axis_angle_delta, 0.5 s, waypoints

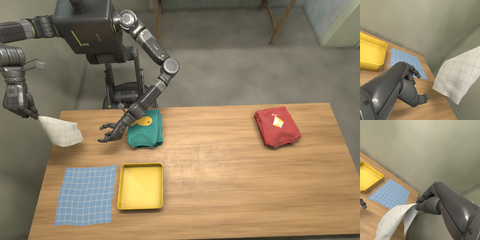R 597 -103 402, 21 -1 -98, 98 -3 21, 0, tips 13 42 126, 16 54 126, 6 45 62, -10 43 56, -22 42 51. L 588 51 141, -3 -95 -31, -100 3 0, 32, tips 15 -15 124, 15 -79 125, 6 -44 74, -10 -40 66, -22 -39 60. Base. Camera 969 443 1074, -42 2 -91, 7 100 -1

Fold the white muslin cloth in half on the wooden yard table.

right position: 0.0 0.0 0.0; gripper: 0.0; thumb: 0.5 2.6 -1.0; index: 0.5 -2.4 -1.0; middle: 0.0 0.0 0.0; ring: 0.0 0.0 0.0; little: 0.0 0.0 0.0
left thumb: 0.0 0.0 0.0; index: 0.0 0.0 0.0; middle: 0.0 0.0 0.0; ring: 0.0 0.0 0.0; little: 0.0 0.0 0.0
base: 0.0 0.0 0.0
